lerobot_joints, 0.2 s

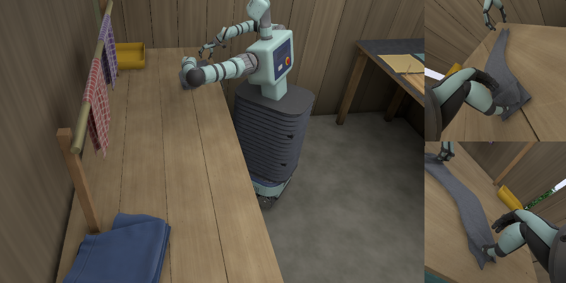R joints 77 58 -63 120 64 -65 68, 528 -52 859, 13 14 -98, 78 59 19, 40, tips 13 13 104, 18 66 105, 4 66 105. L joints 56 95 -52 131 88 -43 27, 450 241 840, 2 -3 -100, -73 69 -3, 40, tips 13 -13 104, 18 -66 105, 3 -66 105. Torso joints 150. Base. Camera -612 1652 1893, 40 -64 -66, -83 -55 4
{"right_j1.pos": 76.7, "right_j2.pos": 57.7, "right_j3.pos": -62.5, "right_j4.pos": 119.8, "right_j5.pos": 63.8, "right_j6.pos": -64.5, "right_j7.pos": 68.5, "right_grip.pos": 50, "right_thumb_x.pos": 13.1, "right_thumb_y.pos": 13.0, "right_thumb_z.pos": 104.2, "right_index_x.pos": 17.5, "right_index_y.pos": 65.8, "right_index_z.pos": 105.2, "right_middle_x.pos": 3.5, "right_middle_y.pos": 65.8, "right_middle_z.pos": 105.5, "left_j1.pos": 55.6, "left_j2.pos": 94.8, "left_j3.pos": -52.3, "left_j4.pos": 131.0, "left_j5.pos": 87.9, "left_j6.pos": -43.0, "left_j7.pos": 26.6, "left_grip.pos": 50, "left_thumb_x.pos": 12.8, "left_thumb_y.pos": -13.0, "left_thumb_z.pos": 104.4, "left_index_x.pos": 17.8, "left_index_y.pos": -65.7, "left_index_z.pos": 105.3, "left_middle_x.pos": 3.4, "left_middle_y.pos": -65.7, "left_middle_z.pos": 104.9, "t1.pos": 150.1, "forward.pos": 0.0, "left.pos": 0.0, "turn_left.pos": 0.0}

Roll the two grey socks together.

{"right_j1.pos": 72.9, "right_j2.pos": 59.9, "right_j3.pos": -61.0, "right_j4.pos": 122.7, "right_j5.pos": 59.6, "right_j6.pos": -56.0, "right_j7.pos": 61.7, "right_grip.pos": 50, "right_thumb_x.pos": 13.1, "right_thumb_y.pos": 12.0, "right_thumb_z.pos": 104.6, "right_index_x.pos": 17.6, "right_index_y.pos": 66.1, "right_index_z.pos": 105.1, "right_middle_x.pos": 3.5, "right_middle_y.pos": 65.7, "right_middle_z.pos": 105.5, "left_j1.pos": 55.1, "left_j2.pos": 95.6, "left_j3.pos": -52.0, "left_j4.pos": 131.2, "left_j5.pos": 88.3, "left_j6.pos": -41.2, "left_j7.pos": 24.9, "left_grip.pos": 50, "left_thumb_x.pos": 12.9, "left_thumb_y.pos": -13.5, "left_thumb_z.pos": 104.3, "left_index_x.pos": 17.7, "left_index_y.pos": -65.4, "left_index_z.pos": 105.3, "left_middle_x.pos": 3.5, "left_middle_y.pos": -65.4, "left_middle_z.pos": 104.8, "t1.pos": 150.1, "forward.pos": 0.0, "left.pos": -0.2, "turn_left.pos": 0.0}
